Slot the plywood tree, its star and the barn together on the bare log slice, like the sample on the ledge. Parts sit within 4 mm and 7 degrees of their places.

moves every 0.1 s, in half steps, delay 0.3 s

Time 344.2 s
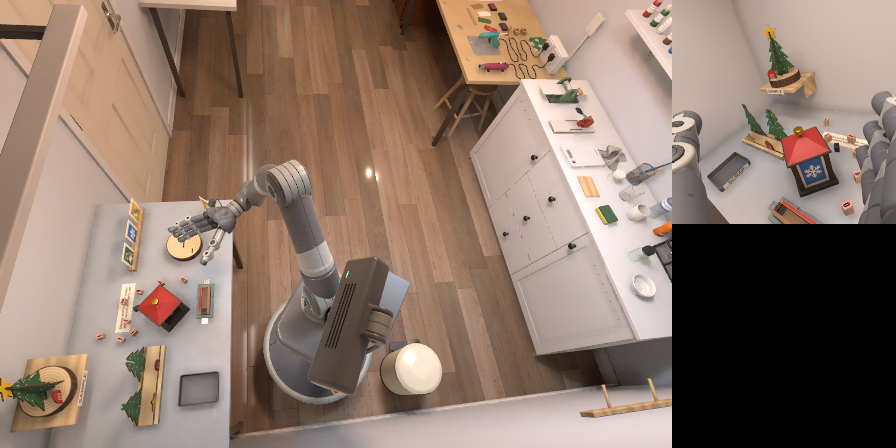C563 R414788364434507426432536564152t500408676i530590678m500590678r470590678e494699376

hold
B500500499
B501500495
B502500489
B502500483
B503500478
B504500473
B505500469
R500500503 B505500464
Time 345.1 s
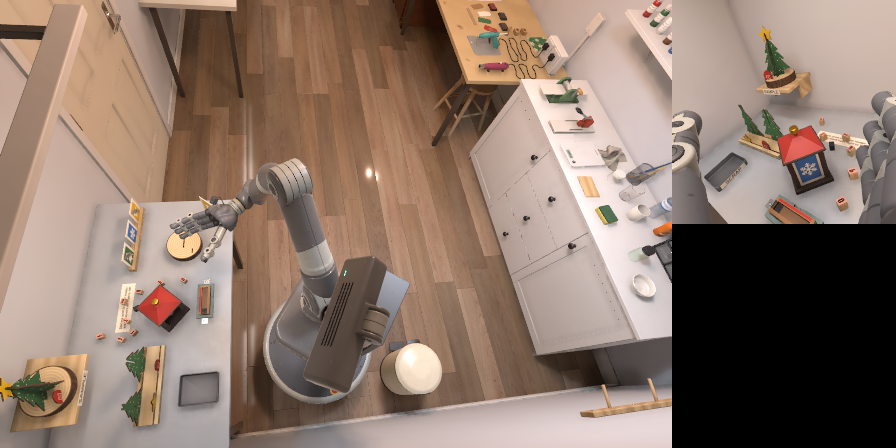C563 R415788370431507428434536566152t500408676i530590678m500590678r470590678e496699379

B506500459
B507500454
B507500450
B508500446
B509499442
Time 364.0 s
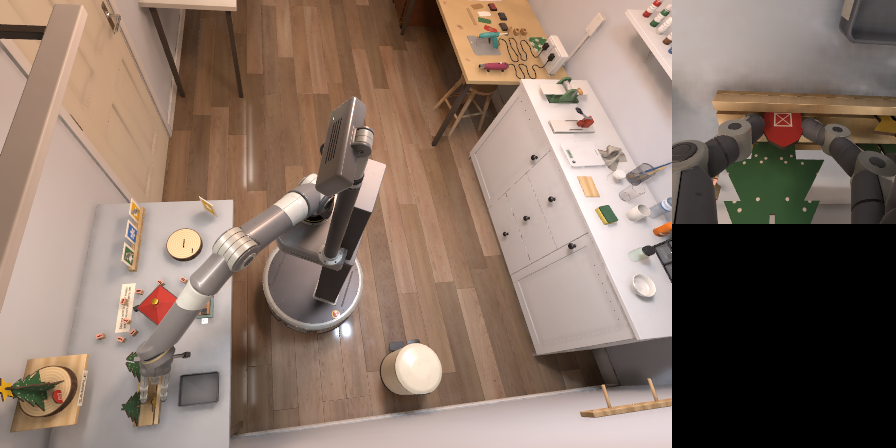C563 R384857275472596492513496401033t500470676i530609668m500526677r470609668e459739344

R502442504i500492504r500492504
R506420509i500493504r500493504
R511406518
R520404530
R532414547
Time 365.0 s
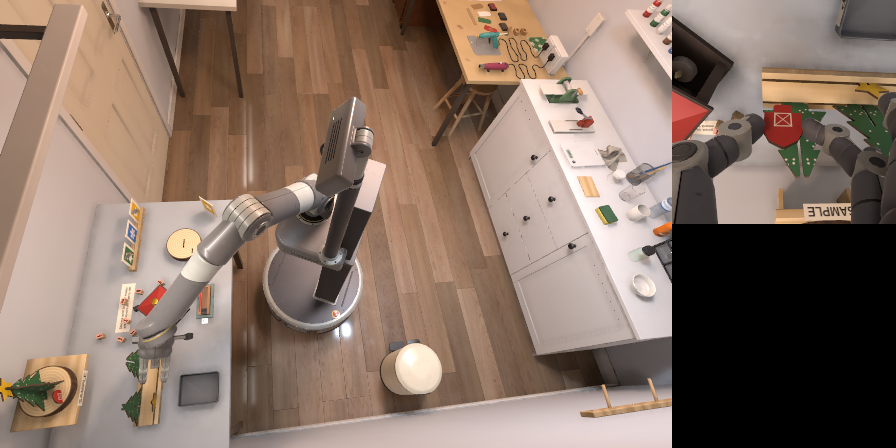C563 R394824290472596492513495401033t500470676i530595676m500526677r470595676e471708359

R557500594
R553502596
R543500598
R534500601
R523500605
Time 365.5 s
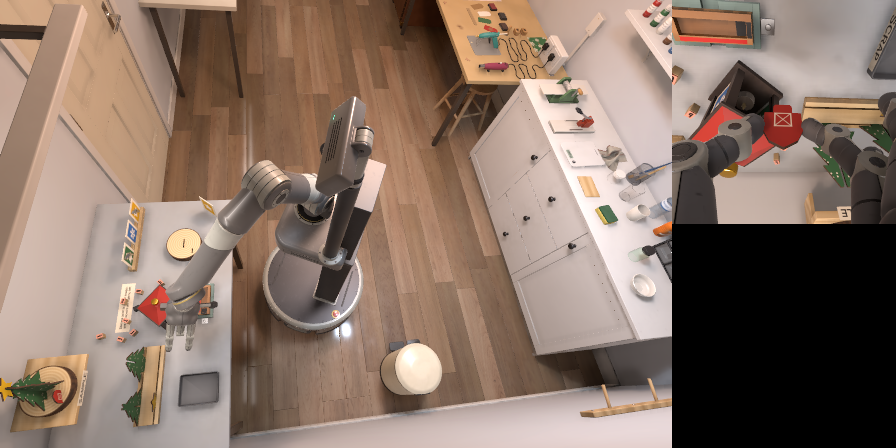C563 R408823313472596492513495401033t500470676i530595676m500526677r470595676e481695371

R512502607
R496500608
R483500605502500501500
R470500603
R459500597
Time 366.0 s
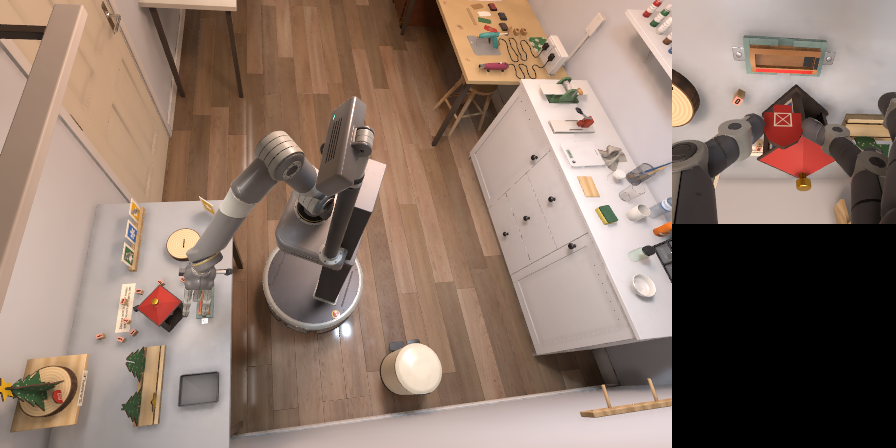C563 R414823345472596492513495401033t500470676i530595676m500526677r470595676e488684390

R450502595
R447504596
R449514590
R453534582
R462558567
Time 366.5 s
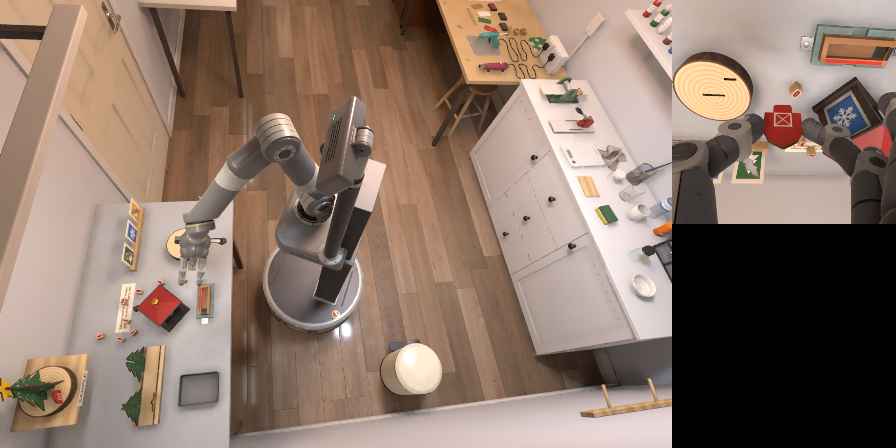C563 R403823372472596492514496401033t500470676i530595676m500526677r470595676e484683402

R475576543
R487574523
R495558506
R500534500
hold
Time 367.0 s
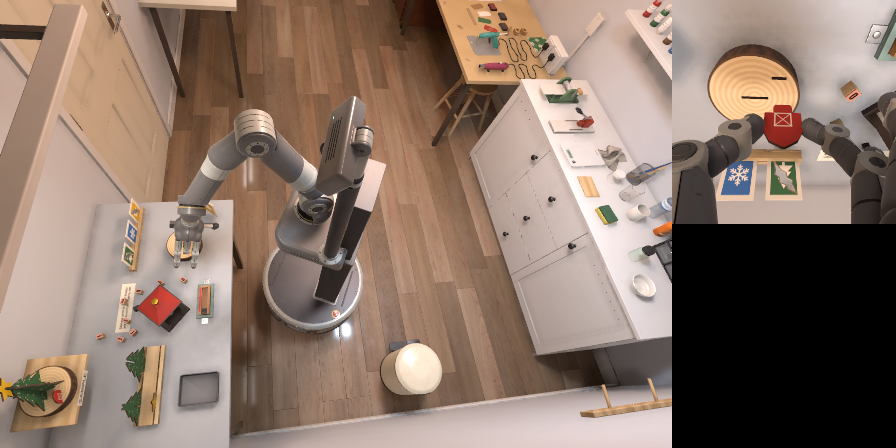C563 R394839388472596492513496401033t500470676i530595676m500526677r470595676e467691406

R503502500
R500500500
hold
R500506500t500508498i500499500m500490498r500499500
R501518498
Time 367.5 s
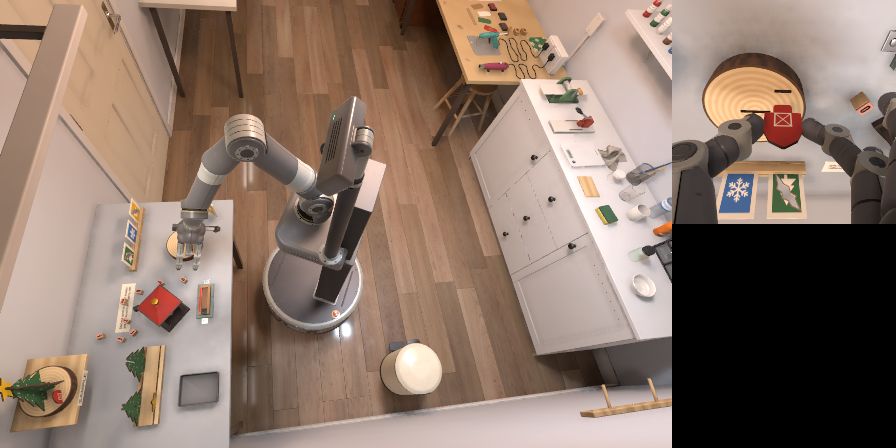C563 R394844388471596492513496401033t500470676i530595676m500526677r470595676e463693405

R501528498501500498500
R501530498
R500520500
hold
hold
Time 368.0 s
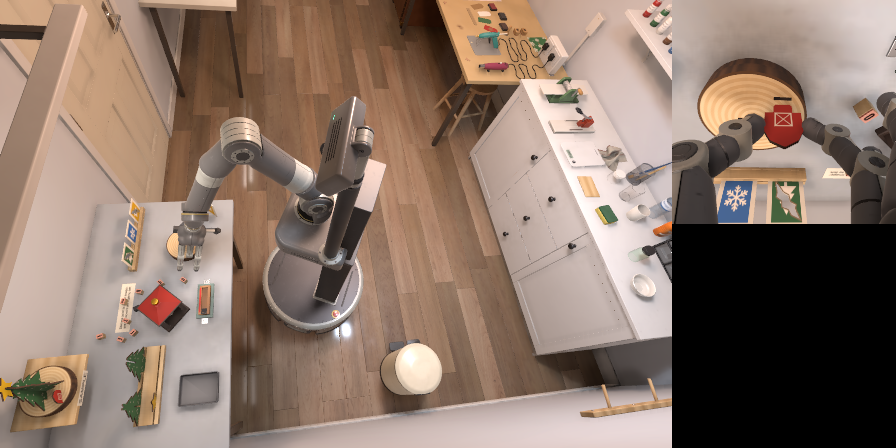C563 R394849387472596493513497401033t500470675i530594676m500527678r470594676e460696404

R500500500
hold
R500502500
R502504501
R500506503498500499500
R499506502
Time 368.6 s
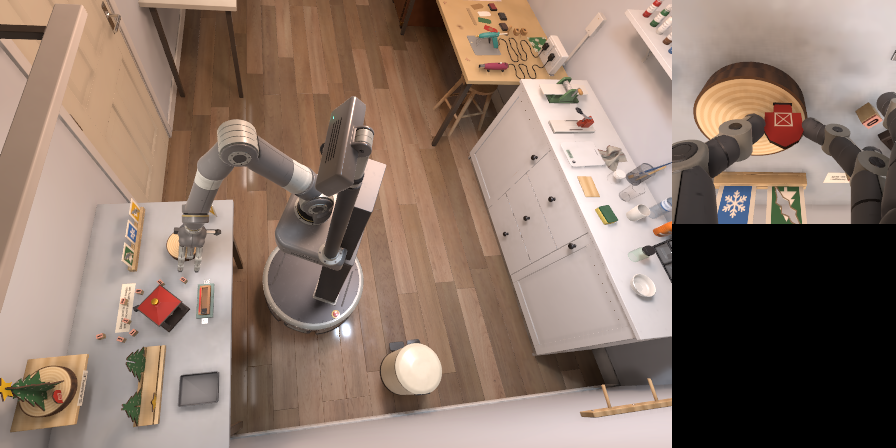C563 R394850387472596493513497401033t500470675i530594676m500527678r470594676e459697404

R500506500
hold
hold
hold
R499504502
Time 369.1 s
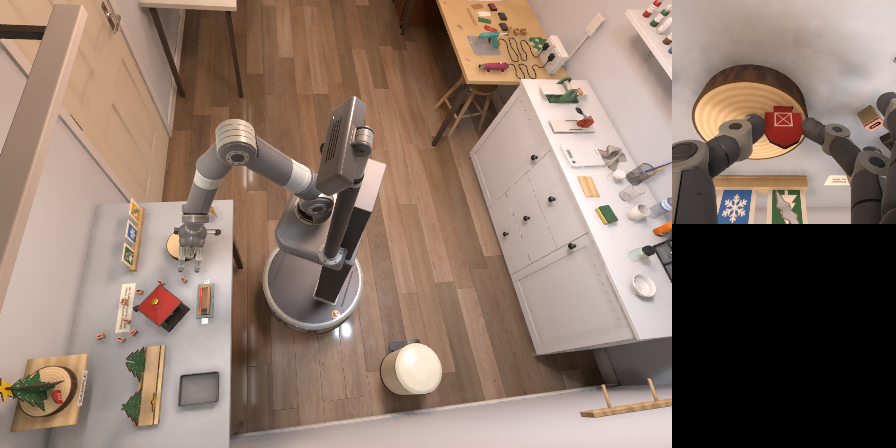C563 R394851387473596492513496401033t500470675i530594676m500527678r470594676e457697404

R499508502
R500510500499500502500
R500510500
hold
hold
hold
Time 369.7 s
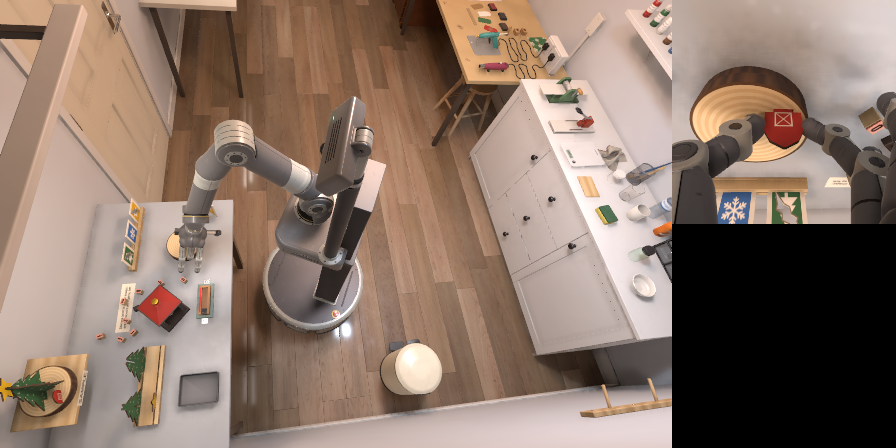C563 R394853388472596492513496401033t500470675i530594676m500527678r470594676e456698405

Rt500505499m500492498
Rt500502499m500497499
Rt500499500m500501500
Rt500498500m500502500
Rt500497500m500503500
Rt500496500m500503500
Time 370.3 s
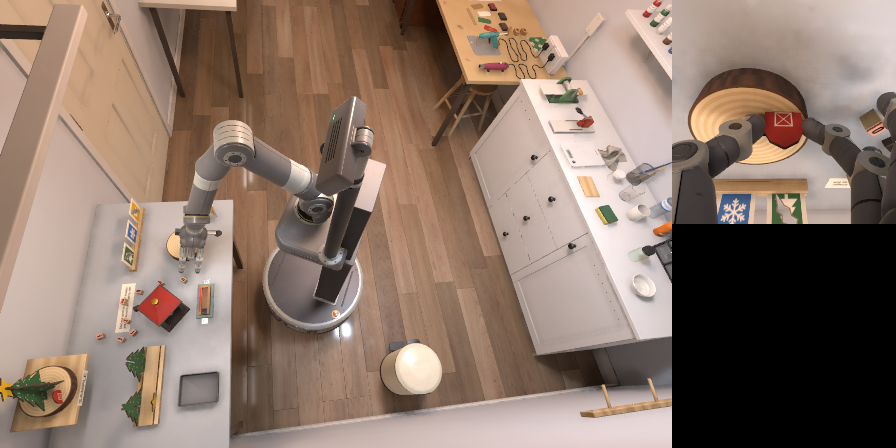C563 R394854388472596492513495401035t500469676i530594676m500528678r470594676e455699405

Rm500503500
Rt500498500i500514493m500503500r500514493
Ri500517491r500517491
Ri500517490r500517490
Ri500516489r500516489
Ri500514490r500514490
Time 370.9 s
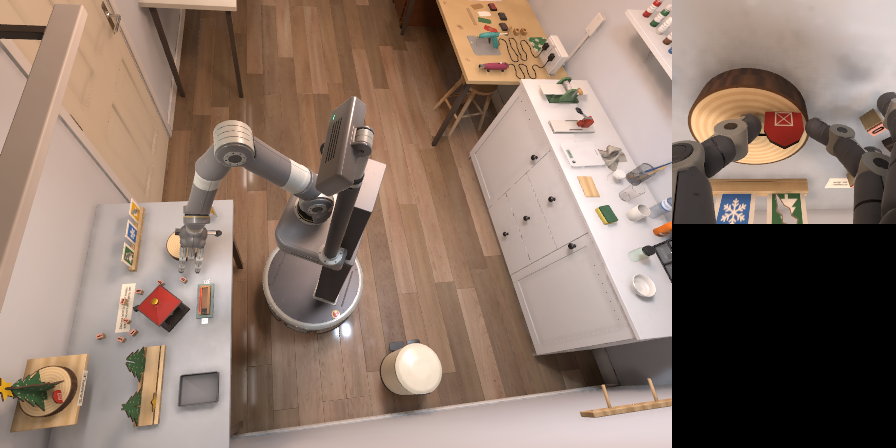C563 R394854388472596492513495401043t500465676i530600674m500532678r470600674e455699405

Ri500511492r500511492
Ri500506495r500506495
hold
Ri500501499r500501499
Ri500503497r500503497
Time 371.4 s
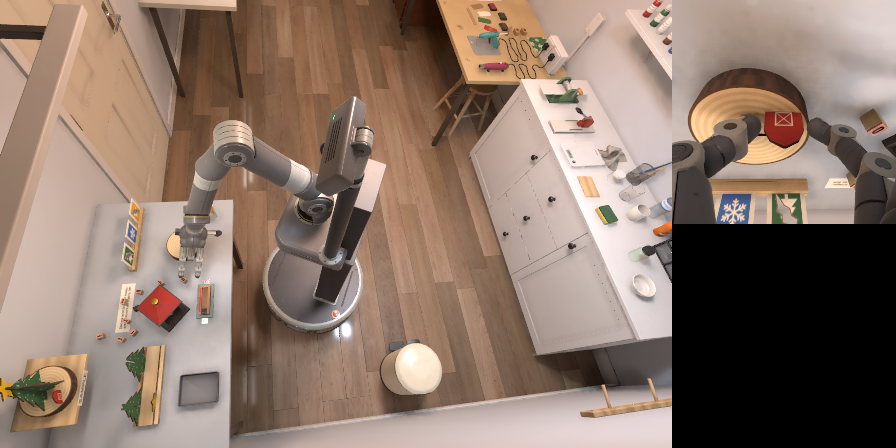C563 R394854388472596492513495401044t500465676i530623659m500533678r470623659e455699405

Ri500504496r500504496
hold
R500486500i500504496r500504496
R500466500i500503497r500503497
R501438498e548466503
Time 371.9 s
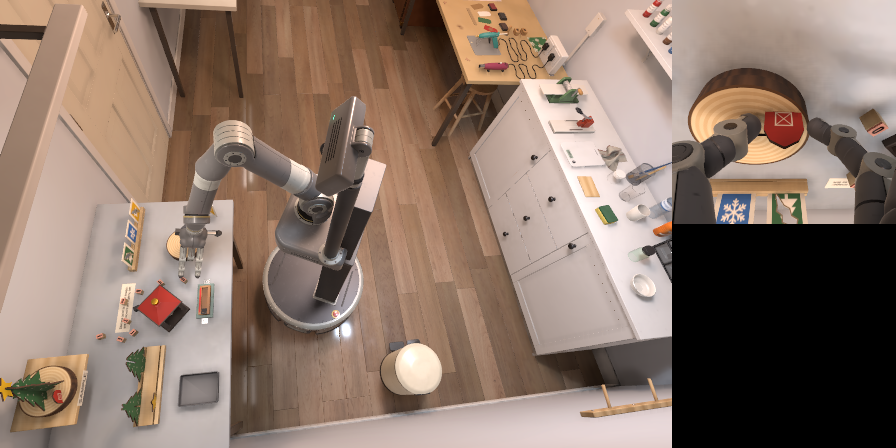C563 R394854388472596492513495401044t500465676i530622660m500533678r470622660e455699405

R502416497500502497500e566456502
R506406485498506493500
R511404468498512489500i500503497r500503497
R518426453496520482500
R523452440494526478500
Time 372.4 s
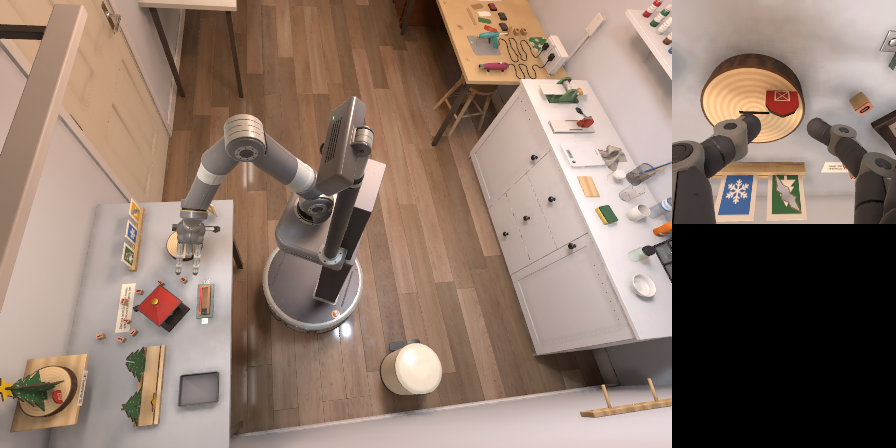C563 R394841387472596492513495401044t500465676i530621660m500533678r470621660e465692406

R523476437493528477500i500503497r500503497
R524488435491528476500
R526492437488528476500i500503497r500503497
R524490438487528478500i500503497r500503497
R523490440487528480500i500503497r500503497
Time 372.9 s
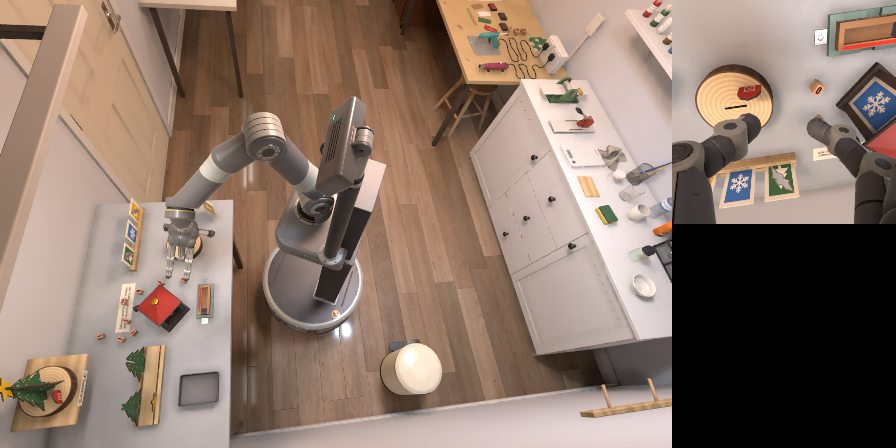C563 R400824373488599491489489401044t500465676i530619662m500533678r470619662e476687401

R522492439487528480500i500503497r500507494
R517492438485528481500i500503497
R512492441483528482500i500504496r500507494
R506492442482528484500
R500492440482528484500i500506495
